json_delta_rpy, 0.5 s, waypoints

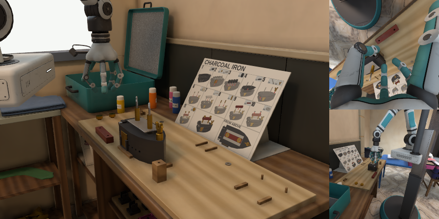R 299 284 204, 1 -1 -100, 92 40 0, 44, tips 0 -30 147, 113 -37 129, 17 24 147, -18 24 147, -112 -37 129. Base. Camera 398 -746 428, 10 95 -29, 99 -10 -1

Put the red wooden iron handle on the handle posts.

{"arm": {"position": {"x": -12.3, "y": 14.0, "z": -133.6}, "rotation": {"roll": 0.4, "pitch": 0.2, "yaw": -0.5}, "thumb": {"thumb_x": 0.0, "thumb_y": -0.1, "thumb_z": 0.0}, "index": {"index_x": 0.1, "index_y": -0.1, "index_z": 0.3}, "middle": {"middle_x": 0.2, "middle_y": 0.4, "middle_z": 0.0}, "ring": {"ring_x": 0.0, "ring_y": 0.1, "ring_z": 0.0}, "little": {"little_x": -0.5, "little_y": 0.7, "little_z": 0.5}}, "base": {"forward": 0.1, "left": 0.0, "turn_left": 0.0}}
